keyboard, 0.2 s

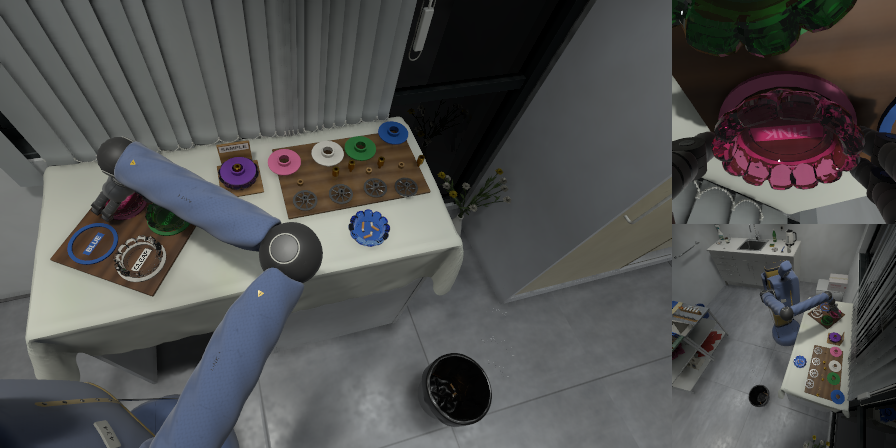R -555 965 645, -43 87 25, -49 0 -87, 115, tips 0 -68 177, 15 67 178, -15 72 179. Base. Camera 1908, 6 86 51, 100 -7 0

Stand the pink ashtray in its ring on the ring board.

> d1 r1 x1 thumb 0 -11 0 index 0 10 0 middle 0 8 -1
